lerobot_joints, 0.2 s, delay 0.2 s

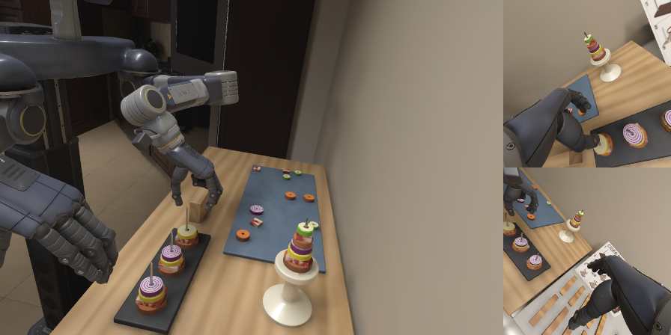R joints 76 82 -42 82 90 -102 -24, 443 -433 273, -1 1 -100, 88 48 0, 96, tips 15 -12 123, 21 106 124, 4 106 125, -13 107 122, -28 104 102. L joints -9 101 -91 85 66 -103 109, 448 -96 169, 0 0 -100, -95 -32 0, 52, tips 15 -13 124, 24 -80 126, 7 -80 126, -10 -41 65, -22 -40 58. Torso joints 583. Base. Camera 717 -625 542, -24 88 -42, 94 32 12
{"right_j1.pos": 75.6, "right_j2.pos": 81.6, "right_j3.pos": -42.2, "right_j4.pos": 82.4, "right_j5.pos": 90.3, "right_j6.pos": -102.4, "right_j7.pos": -23.6, "right_grip.pos": 100, "right_thumb_x.pos": 14.9, "right_thumb_y.pos": -12.0, "right_thumb_z.pos": 123.1, "right_index_x.pos": 21.1, "right_index_y.pos": 105.6, "right_index_z.pos": 124.2, "right_middle_x.pos": 3.9, "right_middle_y.pos": 106.3, "right_middle_z.pos": 125.3, "right_ring_x.pos": -12.5, "right_ring_y.pos": 106.7, "right_ring_z.pos": 121.6, "right_little_x.pos": -28.1, "right_little_y.pos": 104.4, "right_little_z.pos": 102.2, "left_j1.pos": -9.1, "left_j2.pos": 101.2, "left_j3.pos": -91.3, "left_j4.pos": 85.3, "left_j5.pos": 66.3, "left_j6.pos": -103.1, "left_j7.pos": 109.2, "left_grip.pos": 54, "left_thumb_x.pos": 14.8, "left_thumb_y.pos": -13.4, "left_thumb_z.pos": 124.4, "left_index_x.pos": 23.9, "left_index_y.pos": -79.9, "left_index_z.pos": 125.6, "left_middle_x.pos": 6.8, "left_middle_y.pos": -80.1, "left_middle_z.pos": 125.6, "left_ring_x.pos": -9.9, "left_ring_y.pos": -40.6, "left_ring_z.pos": 64.6, "left_little_x.pos": -21.8, "left_little_y.pos": -39.8, "left_little_z.pos": 58.1, "t1.pos": 583.2, "forward.pos": 0.0, "left.pos": 0.0, "turn_left.pos": 0.0}

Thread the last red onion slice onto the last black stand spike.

{"right_j1.pos": 75.7, "right_j2.pos": 81.5, "right_j3.pos": -42.2, "right_j4.pos": 82.4, "right_j5.pos": 90.3, "right_j6.pos": -102.4, "right_j7.pos": -23.8, "right_grip.pos": 100, "right_thumb_x.pos": 14.9, "right_thumb_y.pos": -12.0, "right_thumb_z.pos": 123.1, "right_index_x.pos": 21.1, "right_index_y.pos": 105.6, "right_index_z.pos": 124.2, "right_middle_x.pos": 3.9, "right_middle_y.pos": 106.3, "right_middle_z.pos": 125.3, "right_ring_x.pos": -12.6, "right_ring_y.pos": 106.7, "right_ring_z.pos": 121.6, "right_little_x.pos": -28.1, "right_little_y.pos": 104.3, "right_little_z.pos": 102.2, "left_j1.pos": 9.7, "left_j2.pos": 100.6, "left_j3.pos": -90.7, "left_j4.pos": 97.2, "left_j5.pos": 64.6, "left_j6.pos": -97.8, "left_j7.pos": 104.4, "left_grip.pos": 54, "left_thumb_x.pos": 14.8, "left_thumb_y.pos": -13.5, "left_thumb_z.pos": 124.5, "left_index_x.pos": 23.9, "left_index_y.pos": -80.1, "left_index_z.pos": 125.6, "left_middle_x.pos": 6.8, "left_middle_y.pos": -80.2, "left_middle_z.pos": 125.6, "left_ring_x.pos": -9.9, "left_ring_y.pos": -40.6, "left_ring_z.pos": 65.6, "left_little_x.pos": -20.8, "left_little_y.pos": -39.8, "left_little_z.pos": 59.1, "t1.pos": 583.5, "forward.pos": -0.1, "left.pos": 0.0, "turn_left.pos": 0.0}
